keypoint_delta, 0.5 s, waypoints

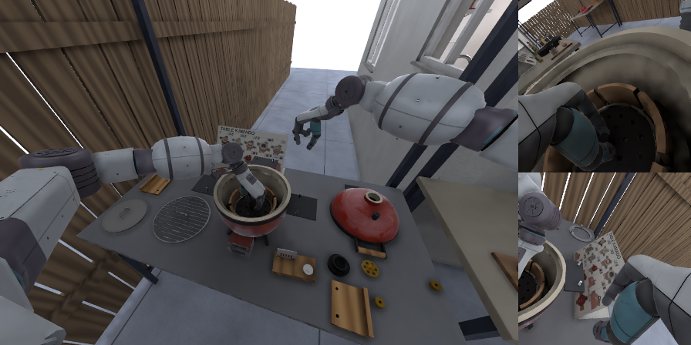R 183 374 608, 0 100 1, -69 -1 72, 17, tips 21 32 153, 23 84 155, 9 54 93. L -25 607 473, 0 100 0, -86 0 51, 4, tips 22 -41 153, 25 -74 155, 9 -56 79. Base. Head 16 41. Camera 733, 0 66 75, 100 0 0

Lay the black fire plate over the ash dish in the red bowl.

R500500501497500503503500496t500500500i500500499m500501500 L500500500503501497496501502t501495499i500506499m500501500 B500500500 E500500
